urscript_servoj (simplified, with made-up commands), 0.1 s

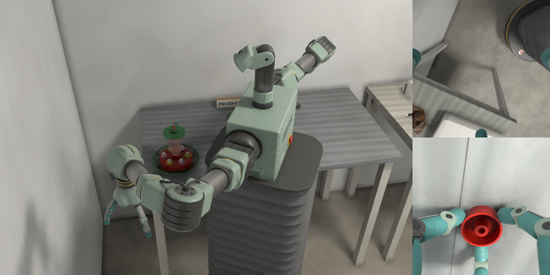R joints 68 114 -127 110 -114 39 69, 61 -586 17, 0 0 -100, -20 98 0, 44, tips 0 -30 146, 26 15 147, -27 15 146. L joints 4 110 0 128 -101 98 -84, 303 421 317, 0 0 -100, 0 -100 0, 142, tips 0 82 147, 71 -41 147, -71 -41 147. Torso joints 484. Base. Camera -268 1215 1352, 30 -74 -61, -93 -36 -2
right: servoj([1.1880, 1.9983, -2.2229, 1.9232, -1.9975, 0.6730, 1.1977])
right: rq_move(175)
right: set_thumb([0.000, -0.030, 0.146])
right: set_index([0.026, 0.015, 0.147])
right: set_middle([-0.027, 0.015, 0.146])
left: servoj([0.0737, 1.9199, 0.0018, 2.2306, -1.7644, 1.7053, -1.4680])
left: rq_move(0)
left: set_thumb([0.000, 0.082, 0.147])
left: set_index([0.071, -0.041, 0.147])
left: set_middle([-0.071, -0.041, 0.147])
set_torso([0.484])
set_base([0.000, 0.000, 0.0000])

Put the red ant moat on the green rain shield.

right: servoj([1.1848, 2.0016, -2.2167, 1.9267, -1.9973, 0.6770, 1.1953])
right: rq_move(206)
right: set_thumb([0.000, -0.021, 0.144])
right: set_index([0.015, 0.009, 0.143])
right: set_middle([-0.015, 0.009, 0.143])
set_base([0.000, 0.000, 0.0001])
